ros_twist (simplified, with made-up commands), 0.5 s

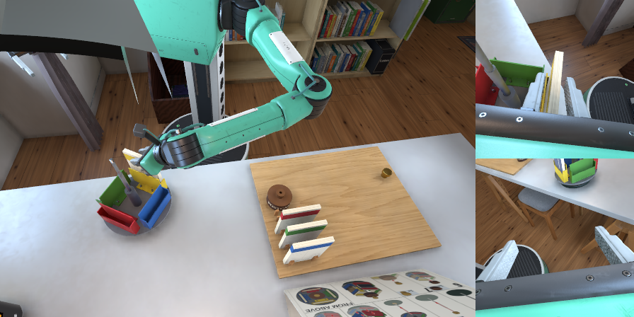R 383 -367 257, 34 79 -51, 91 -41 -4, 110. L 618 66 190, -12 -80 -59, -99 16 -1, 29. Base. Camera 981 427 790, -58 -12 -80, -25 97 3

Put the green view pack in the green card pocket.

right_twist: {linear: {x: 0.000, y: 0.000, z: 0.000}, angular: {x: 0.00, y: 0.00, z: 0.00}}
right_gripper: {position: 0.110}
left_twist: {linear: {x: 0.019, y: 0.168, z: 0.088}, angular: {x: 0.00, y: 0.00, z: 0.12}}
left_gripper: {position: 0.031}
cmd_vel: {linear: {x: 0.000, y: 0.000}, angular: {z: 0.000}}
